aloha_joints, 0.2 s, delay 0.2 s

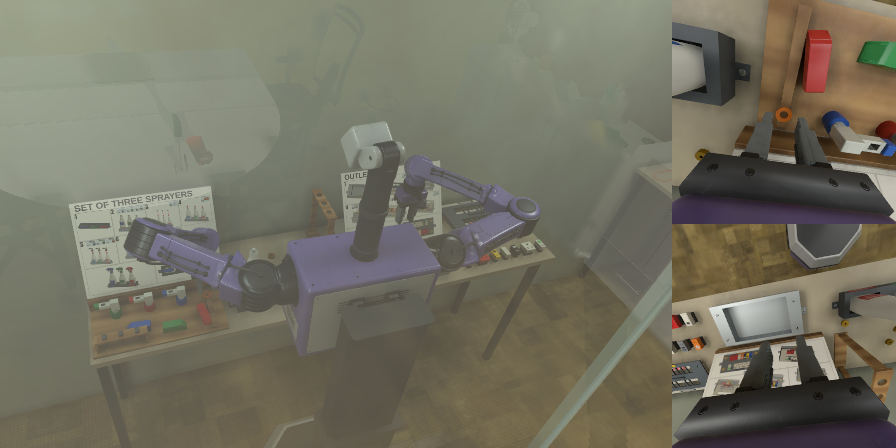R joints 131 82 52 124 -49 -109 73, 405 -336 274, 1 0 -100, -4 100 0, 34. L joints 105 54 37 102 -74 -57 60, 456 318 48, 0 0 -100, -3 100 0, 33. Torso joints 825. Base. Camera -716 455 1361, 68 -33 -65, -34 -93 12
[1.835, 0.948, 0.646, 1.788, -1.291, -0.990, 1.053, 0.35, 2.295, 1.432, 0.910, 2.166, -0.855, -1.899, 1.274, 0.36, 0.825, 0.000, 0.000, 0.000]

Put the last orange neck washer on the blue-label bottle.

[1.762, 0.902, 0.643, 1.732, -1.321, -0.916, 1.039, 0.35, 2.296, 1.433, 0.910, 2.167, -0.855, -1.900, 1.275, 0.36, 0.825, 0.000, 0.000, 0.000]
